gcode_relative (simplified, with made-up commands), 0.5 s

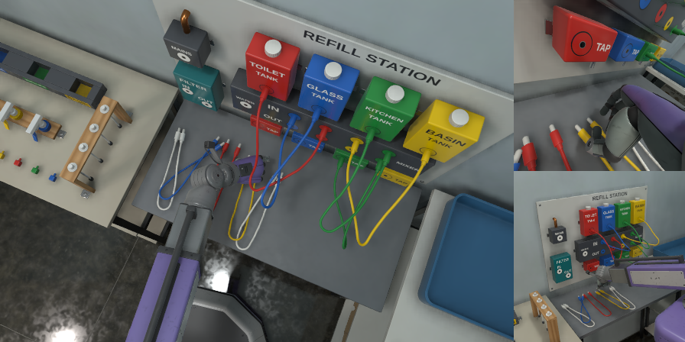R 710 -72 790, 30 7 -95, 39 -92 6, 8, tips 18 29 104, 18 67 105, 6 36 86, -8 31 78, -18 32 70. Base. Camera 377 -174 2017, 25 6 -97, 23 -97 -1

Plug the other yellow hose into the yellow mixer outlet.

G91 G1 X-0.5 Y17.3 Z-22.8 A1.6 B0.7 C3.4 S7.7
